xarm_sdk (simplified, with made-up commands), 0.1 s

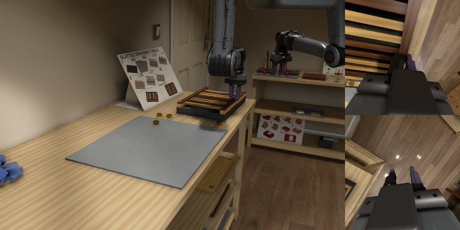R 408 -378 144, 29 -20 -94, -10 -98 18, 40. L 292 -8 66, 0 0 -100, -79 -61 0, 21. Base. Camera -882 873 469, 86 -40 -32, -42 -91 0
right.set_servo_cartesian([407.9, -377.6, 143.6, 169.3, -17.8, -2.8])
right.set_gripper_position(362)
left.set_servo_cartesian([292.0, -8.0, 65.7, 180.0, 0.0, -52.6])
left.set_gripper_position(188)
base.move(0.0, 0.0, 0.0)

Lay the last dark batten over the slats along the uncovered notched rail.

left.set_servo_cartesian([292.0, -8.0, 64.7, 180.0, 0.1, -52.6])
left.set_gripper_position(360)
base.move(-0.1, -0.1, 0.0)
